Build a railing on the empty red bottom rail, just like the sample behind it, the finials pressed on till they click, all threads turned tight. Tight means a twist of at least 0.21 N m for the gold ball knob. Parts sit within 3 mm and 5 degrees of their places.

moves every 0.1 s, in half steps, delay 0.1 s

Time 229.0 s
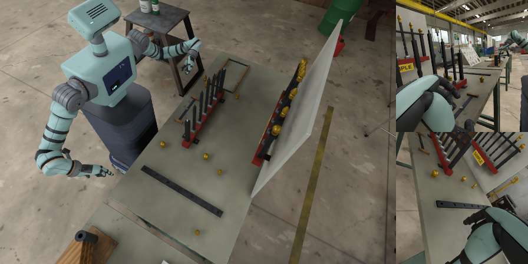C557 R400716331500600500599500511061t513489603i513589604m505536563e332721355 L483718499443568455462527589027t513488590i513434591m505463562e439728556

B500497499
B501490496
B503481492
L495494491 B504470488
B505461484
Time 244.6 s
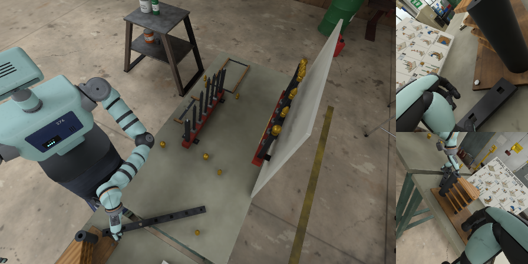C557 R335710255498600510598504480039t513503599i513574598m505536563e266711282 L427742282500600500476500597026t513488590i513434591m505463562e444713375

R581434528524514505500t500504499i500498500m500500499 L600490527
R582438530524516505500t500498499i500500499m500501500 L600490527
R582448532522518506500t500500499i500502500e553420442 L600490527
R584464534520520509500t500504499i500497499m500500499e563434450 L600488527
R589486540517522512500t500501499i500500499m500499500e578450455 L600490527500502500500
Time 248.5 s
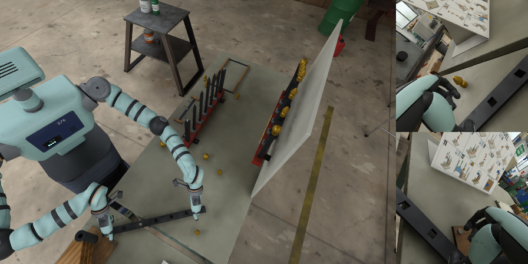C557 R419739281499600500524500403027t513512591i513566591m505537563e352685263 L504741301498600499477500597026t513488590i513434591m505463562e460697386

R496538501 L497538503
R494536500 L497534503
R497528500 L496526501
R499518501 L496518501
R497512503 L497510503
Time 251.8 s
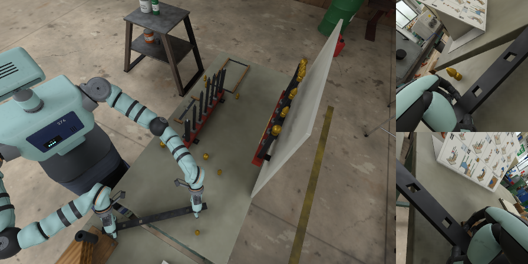C557 R420744284499600500523500403015t514520591i516556592m505538553e354688265 L505746304498600499477500597014t514480591i514444591m505462553e460700388

R511432523500496500500 L504430537500494500500
R505424514500490500500 L496422539500492500500
R498416504500486500500e496460490 L484414542500488500500
R493408493500484500500 L476408542500482500500
R492406486500480500500 L469404540500480500500
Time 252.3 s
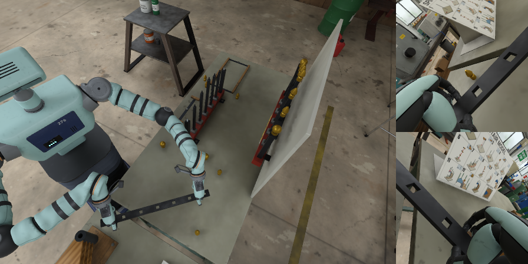C557 R422727288499600499530500404015t514520591i516556592m505538552e357677264 L506727314499600499470501595014t514480591i514443591m505462553e465695400

R491406484500478500500 L466402540500480500500
R492404483500480500500e475468485 L465402538501480501500
R493404484501480499500 L463402540501480501500
R495406486501478499500 L463402540500480500500
R495406486500478500500t502515493 L462400538500480500500
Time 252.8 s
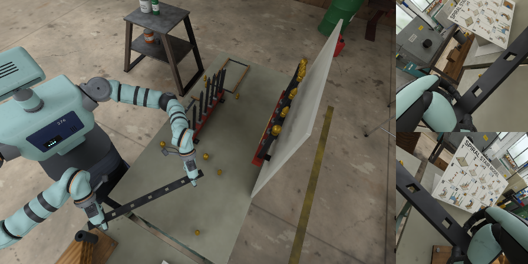C557 R421702284500600500547500412014t514520591i515556592m505538552e350665260 L498703326499600499452501588014t514480591i514443591m505462553e470684414

R496404487500480500500e489472497 L461402537501480501500
R498404489500480500500 L461402537501478501500
R499406487500478500500 L458402537501478501500
R500408489500478500500 L459404535500480500500
R499414490500482500500e501478504 L461412531500482500500
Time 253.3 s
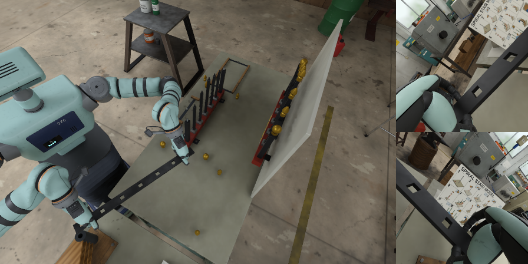C557 R421675280499600500565500424014t514520591i515557592m505538552e346654259 L487675337500600499434501575014t513480591i514443591m505462553e470663422

R499430493501486499500 L468426524500486500500
R499452496500490497500 L477448516501490501500
R499470499499494499500 L486468508501494501500
L493482504
R499492501 L496490501
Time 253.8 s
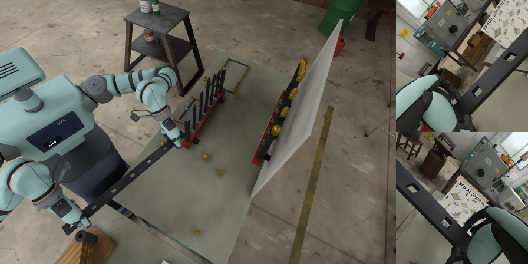C557 R422662278500600500573500431014t515520591i516557592m505538552e346651260 L482662342500600500427500568014t514480591i514443591m505462553e469654424

hold
hold
B500502501
B499508503
B497517505
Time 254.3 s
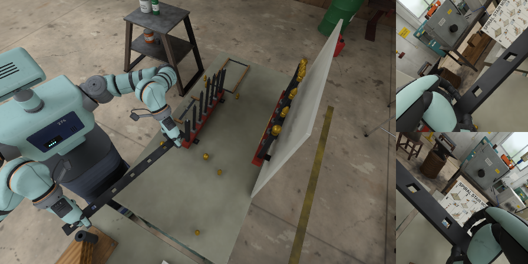C557 R422662278500600500573500431014t515520591i516557592m505538552e347650260 L482662342500600500427500568014t514480591i514443591m505462553e469654424

R501494510 B496526508
B495534511
B494542514
B493549516
B492554518
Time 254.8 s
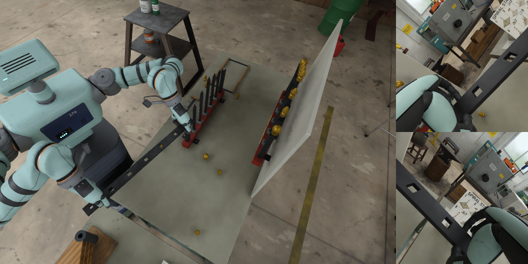C557 R434662294500600500575500434014t514520591i516557592m505538552e360650273 L492662360500600500425500566014t514480591i514443591m505462553e476654442

B490559519
B490563521
B490566522
B489567522
B489568522
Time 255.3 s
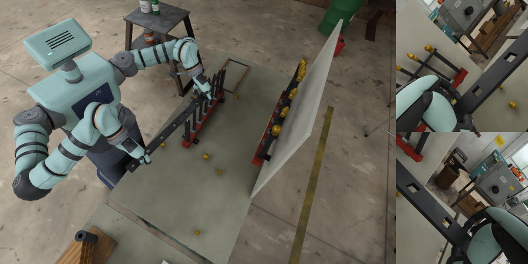C557 R459662329500600500580500440014t514520591i516557592m505538552e386650303 L511662400500600500420500560014t514480591i514443591m505462553e490654480

B489567522
B490564521
B490561520
Rt503515493 B491557519
B492551517
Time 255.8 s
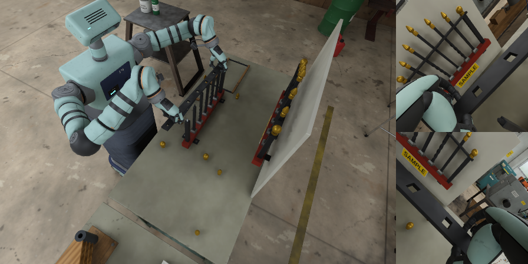C557 R483662371500600500585500447014t515520591i516557592m505538552e412650337 L529662445499600499415500553014t514480591i514443591m505462553e501654522

B493544515
B495537512
B496529509
B497521507
B498512504
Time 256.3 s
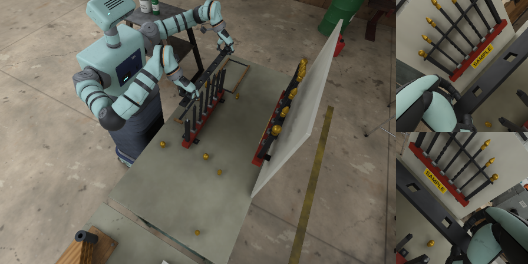C557 R496662397500600499587500451014t515520591i516557592m505538552e427651360 L539662474499600499412500548014t514480591i514443591m505462553e506654549

hold
hold
hold
hold
hold
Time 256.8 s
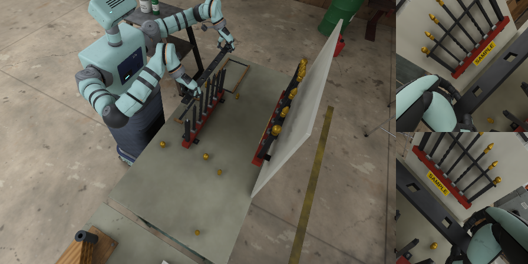C557 R497662400500600500588500452014t515520591i516557592m505538552e429651363 L539662477500600500412500548014t514480591i514443591m505462553e507654553

R499500507 L499502507
R497508506 L497508506
R497518504 L496518505
R497524504 L495524503
R497520504 L496518502
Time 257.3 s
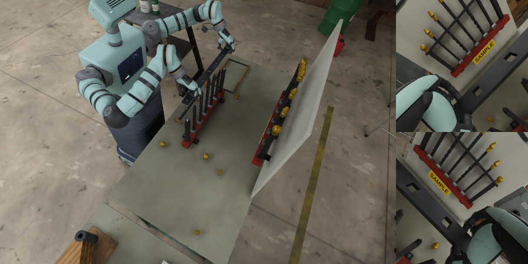C557 R498665401500600500588500452014t516520591i516557592m505538552e429652363 L539665478500600499412500548014t514480591i514443591m505462553e506655554

R497512504 L497512504
R497504504
hold
hold
hold
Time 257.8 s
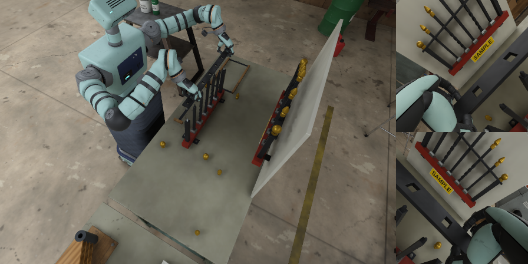C557 R498669402500600500588500452014t516520591i516557592m505538552e430655363 L540669479500600499412500548014t514480591i514443591m505462553e506657556

R494498497 L494498497
R495502496 L494504494
R495510496 L494510494
R495518496 L494516497
R495522498e504530498 L495520498
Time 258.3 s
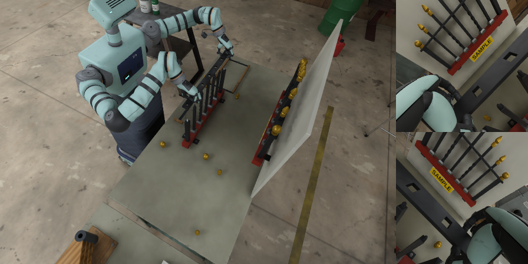C557 R498672401500600500588500452014t516520591i516557592m505538552e429656362 L539672478500600500412500548014t514480591i514443591m505462553e506658556

R496524500500500500500e504532498 L495524498
R496526500 L496526500
R496526500 L496524500
R496526502 L496524500
R496526500 L496526500
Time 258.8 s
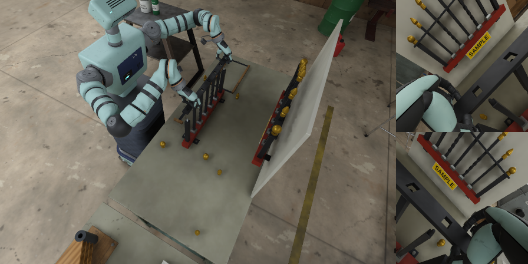C557 R498680400500600500588500452014t516520591i516557592m505538552e429663361 L539680478500600499412500548014t514480591i514443591m505462553e506662558

R496526500 L496526500t503484493i503516493
R496526500 L496524500
R496524500 L496524500
R496526500 L495524498
R496524502e501532502 L495524498
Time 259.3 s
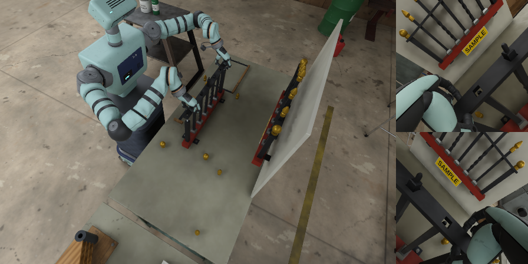C557 R497689400500600500588500452014t516521591i516557592m505538552e428669360 L539689478500600499412500548014t515480591i515443592m505462553e505667559

R496524502 L496522500e502522495
R496520502 L496520500
R496514502 L496516500
R496514500 L496512500
R496512500 L496510497
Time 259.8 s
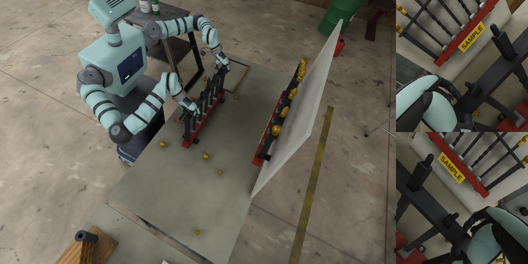C557 R498696401500600500588500452014t515521591i516557592m505538552e428675360 L539696478500600499412500548014t515480591i515443592m505462553e504671560

R497510499500500500500 L496508497
R497506499 L496506500
R496500502 L496502500
R496496502
hold
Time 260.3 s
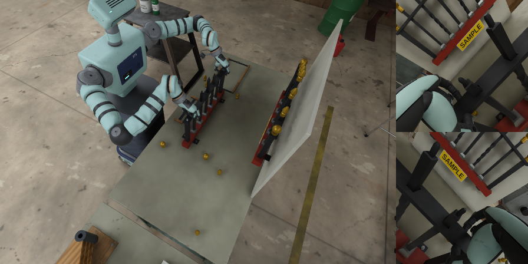C557 R497699400500600500588500452014t515521591i516557592m505538552e427678360 L539699478500600499412500548014t515479591i515443592m505462553e504673561

hold
L497494499
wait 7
R496498502t501511496i501488495 L496496500t501489496i501512495
Rt500503499i500496499 Lt500497499i500504499
Rt500499500i500501500 Lt500501500i501500500
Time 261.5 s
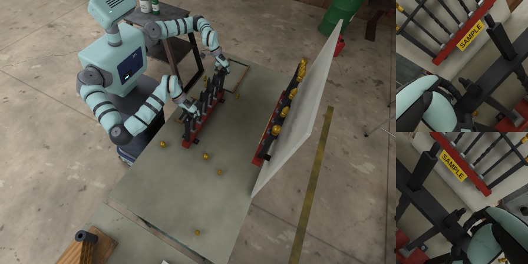C557 R498699400500600500588500452014t515521590i515557592m505538552e427678360 L539699478500600499412500548014t515479591i515443592m505462553e504673561

R497498499t500498500 Lt500502500i501499500
Rt500497500i500501500 Lt500502500i500499500
Rt500497500i500501500 Lt500503500i500498499
Rt499494500i499506500m500499502 Lt499506499i499494499m500501502
Rt499494500i499508499m500500505 Lt499507500i499492499m500501505
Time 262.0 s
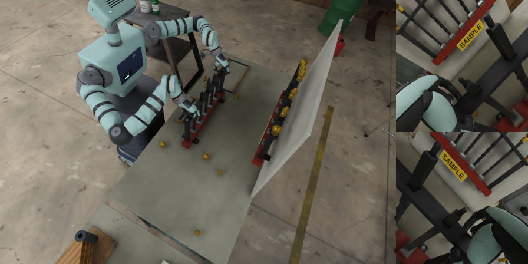C557 R498699401500600500588500452019t515518591i515560592m505538552e427678360 L539699478500600499412500548018t514482591i515440592m505462553e504673561

Rt499497500i499505499m500500506 Lt499503500i499495500
Rm500500505 Lm500500505
Ri499500500m500500504 Lm500500505
Rm500499504
Rt499500500
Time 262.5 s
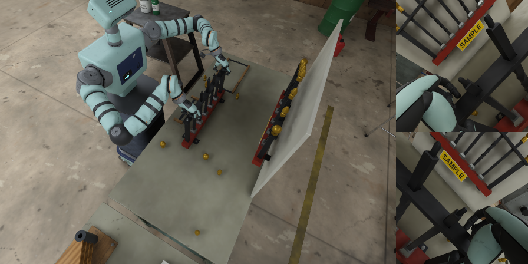C557 R497699401500600500588500452026t514513591i514566591m505537560e427678360 L539699478500600499412500548026t513487591i514434592m505463560e504673561

Lm500500501
hold
R496494500 L497494499
R496486500 L497488499
R498476501 L497480499
R498464501 L498466501
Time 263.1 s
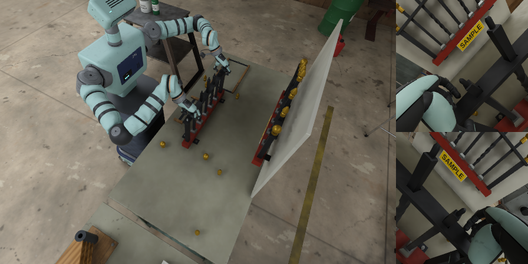C557 R497698401500600500588500452026t513513591i513566592m505536562e427677360 L539698478500600499412500548026t513487591i514434592m505463562e504673560

R497456499 L496456502
R496460500 L496462500
R496472500 L497472499
R497486499
L497494499
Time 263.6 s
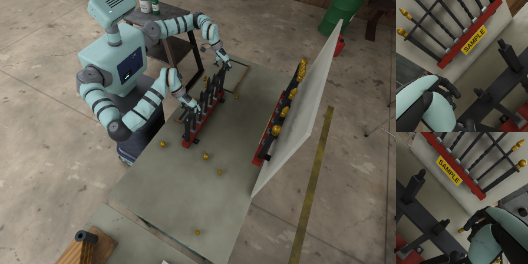C557 R497690401500600500588500452026t513513591i513566592m505536562e428670360 L539689478500600499412500548026t513487591i514434592m505463562e505668559

hold
hold
R496496500
Lt501501504i500497505m500500505
Lt501508510i501490511m499496520
Lt501516512i504482511m499477536
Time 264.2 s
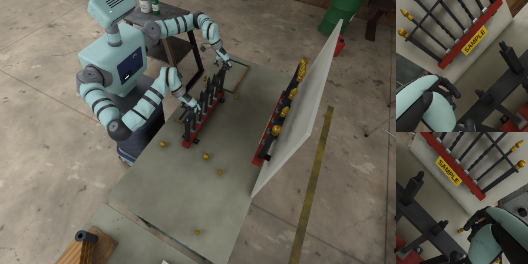C557 R497689401500600500588500452026t513513591i513566592m505536562e428670360 L539689478500600499412500548027t513488592i514433593m505464563e505668559

Lt499519508i504484507m499457536
Lt501515503i505490502m501452522
Lt499508500m502471506
Lt499503499i502499499m501485499
hold
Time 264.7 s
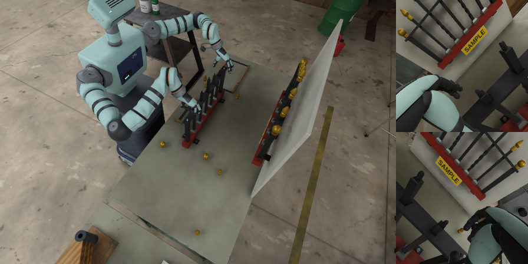C557 R497689401500600500588500452026t513513591i513566592m505536562e428670360 L539689478500600499412500548081t514510604i519412605m505416606e505668559

hold
Rt501498504i500503505m500500505 Lm500499500
Rt502492510i502511511m499504519
Rt502484512i503518512m499523536
Rt498480508i504516507m500542535
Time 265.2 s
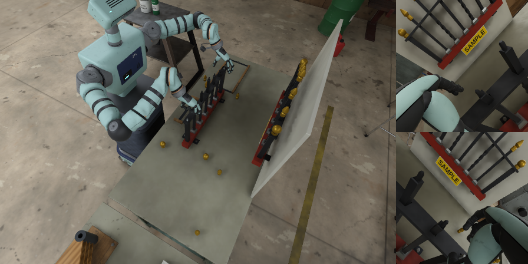C557 R497689401500600500588500452031t514510595i513571598m505536570e428670360 L539689478500600499412500548081t513510603i519414605m505411605e505668559

Rt499486503i505510502m501548522
Rt499493500i504504500
Rt500497499m501516500
hold
hold
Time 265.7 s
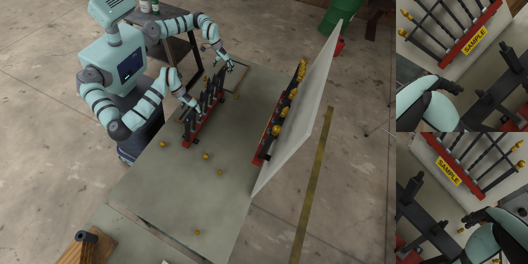C557 R497689401500600500588500452081t513490604i520589604m505588606e428670360 L539689478500600499412500548081t513510603i519414605m505411605e505668559

hold
hold
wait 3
R488492491504496500500t500510502i500496501m500495500 L498490508500504500500
R477484478508492502500t500516502i500491501m500490500 L497480520500510500500
R460472460515488506500t500516501i500487500m500488500e457510471 L494468535500518500500
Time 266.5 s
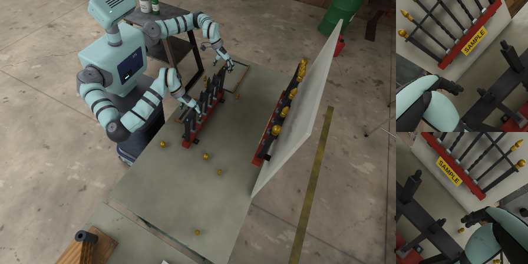C557 R496688399499600502589501454080t513494604i520586605m506587605e427670359 L539688479499600499413500550081t513510603i520414605m505411605e505667560

R445466445520484507500t500511500i500489500m500488500e440514464 L493464549500524500500
R436468437523480508500t499503500i500490500m500489500e427514462 L485478560500526500500
R430478433524478507500t499503500i500495500m500495500e419518464 L477496567502526499500
R430506438521480505500t500503500i500501500m500501500e416538471 L468522572502524499500
R434530445516484500500t500508499i500501500m499500500e416552480 L462540573501518502500
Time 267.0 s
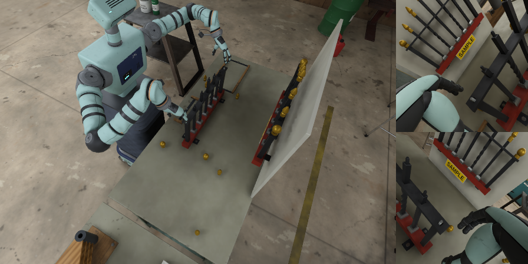C557 R480682384492598521595514471051t512508605i520571605m505572605e409673350 L536684495500600499427501568081t513510603i520414605m505411605e494663574

R447536461511488499500t500501500i500498500m500498500e431548490 L466540559501514502500
R460534472506492499500t500503500m500497500e451540497 L472532540501510502500
R467534477504494498500t500497500 L477526533501508502500
R471534479504494498500 L478526535501508502500
R458536473501492497500 L474534548500510500500
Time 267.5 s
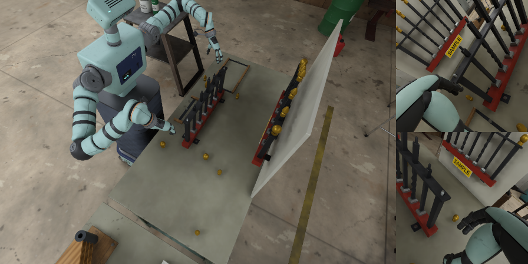C557 R468692375492596528597513482047t513511604i520569605m505570605e391686347 L528694507500600499435500576081t513510603i520414605m505411605e478658588

R435542460500490496500e422550511 L463548566500514500500
R416542455498490492500e410556519 L454554575503516501500
R410540451493490490500e408554527 L450556575503518501500
R413544454487490493500e416554534 L454554570503518501500
R422554461485488494500e428560544 L460552565503516501500
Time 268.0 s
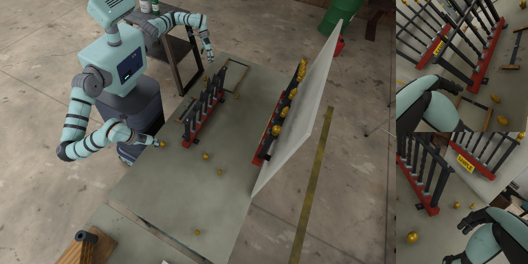C557 R449704363497597524599506490048t512509604i520569605m505570605e369699351 L518708526501600499447501585081t513510603i520413605m505411605e462687596

R430568472484488495500e439568556 L470542550504512503500
R436580482480490497500e448574567 L481526533504508503500
R440582487479490500500e456574574 L489514517501506502500
R444578489479490500500e467568577 L494504506
R458560493484492500500e476550565
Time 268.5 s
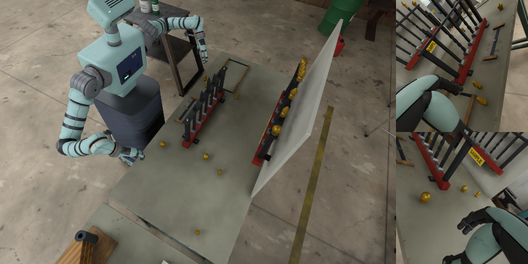C557 R431724356500600508600500500048t512509604i520569605m505570605e352719368 L512716536500600499455501589081t513510603i520413605m505411605e448698597

R471540497488494499500e486532546
R484520500e494516526
R495506498
hold
hold
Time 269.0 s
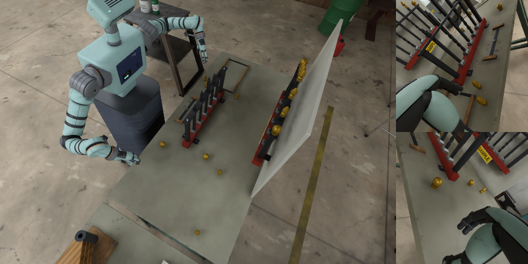C557 R425732355500600501600500503048t512509604i520569605m505570605e348727380 L512716536500600500455500589081t513510603i520413605m505411605e448698597

R498498501
hold
hold
L500498500
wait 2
L498498501
hold
B501504500
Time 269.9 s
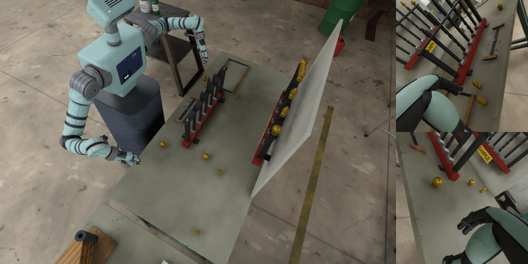C557 R425733355500600501600500503048t512509604i520569605m505570605e348727380 L512717536500600500455500589081t513510603i520412605m505411605e449698597

B505514500
B509527500
B513539500
B516549500
B517554500
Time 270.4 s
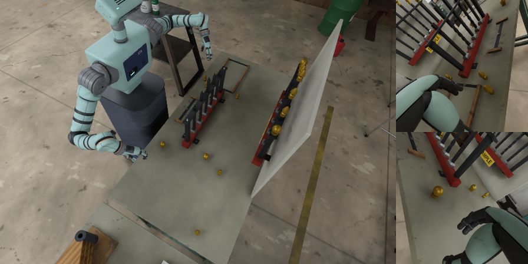C557 R435733364501600501600499503048t512509604i520569605m505570605e356727387 L522716545500600500455500589081t513510603i520412605m505411605e457698605

B517555500
R496500497500500500500 B517553499
B515546499
B512536500
B508525500
